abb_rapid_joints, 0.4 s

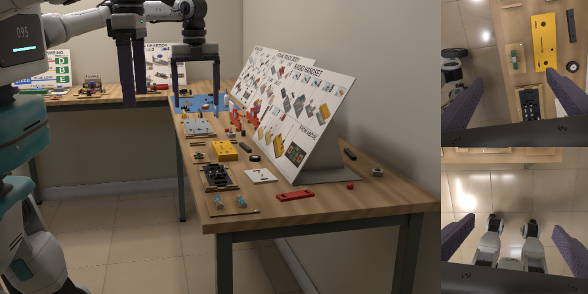R joints 109 9 -85 97 -70 95 -90, 360 29 251, 0 0 -100, 0 -100 0, 128. L joints 110 56 -106 96 -79 90 -42, 477 315 176, 0 -1 -100, 99 16 0, 103. Torso joints 366. Base. Camera 536 -840 401, 1 95 -30, 100 -1 -2
T_ROB_R: MoveAbsJ [109.2,8.9,-84.6,97.2,-70.1,95.5,-89.9], vmax, fine, tool0;
T_ROB_R: g_MoveTo 128.0;
T_ROB_L: MoveAbsJ [110.1,56.0,-105.5,96.0,-78.7,89.9,-42.4], vmax, fine, tool0;
T_ROB_L: g_MoveTo 102.7;
Set_torso [365.8];
Set_base [0.0,0.0,0.0];

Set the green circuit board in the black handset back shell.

T_ROB_R: MoveAbsJ [106.9,21.3,-85.3,117.7,-71.0,92.1,-82.6], vmax, fine, tool0;
T_ROB_L: MoveAbsJ [104.0,55.9,-110.7,97.2,-83.1,80.1,-41.7], vmax, fine, tool0;
T_ROB_L: g_MoveTo 37.8;
Set_torso [365.0];
